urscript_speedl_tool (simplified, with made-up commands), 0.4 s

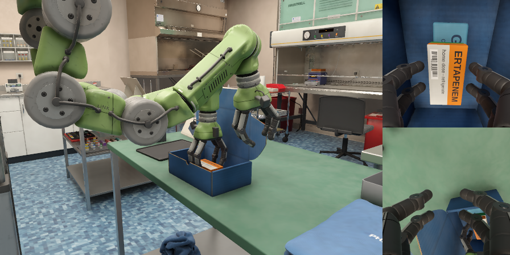R 181 197 778, 23 96 16, -94 26 -23, 39, tips 18 -27 147, 18 28 146, -18 27 147, -18 -28 147. L 51 332 938, 0 100 0, 82 0 57, 65, tips 19 40 146, 18 -40 146, -18 -40 146, -18 40 146. Base. Camera 383, 0 21 98, 100 1 0

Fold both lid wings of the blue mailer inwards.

right: speedl(in_tool([0.000, 0.000, 0.000, 0.00, 0.00, 0.00]), a=5)
right: rq_move(175)
right: set_thumb([0.000, 0.000, 0.000])
right: set_index([0.000, 0.000, 0.000])
right: set_middle([0.000, 0.000, 0.000])
right: set_ring([0.000, 0.000, 0.000])
left: speedl(in_tool([0.012, -0.008, -0.176, 0.00, 0.00, 0.00]), a=5)
left: rq_move(144)
left: set_thumb([0.000, -0.011, 0.000])
left: set_index([0.000, 0.014, 0.000])
left: set_middle([0.000, 0.013, 0.000])
left: set_ring([0.000, -0.011, 0.000])
set_base([0.000, 0.000, 0.000])
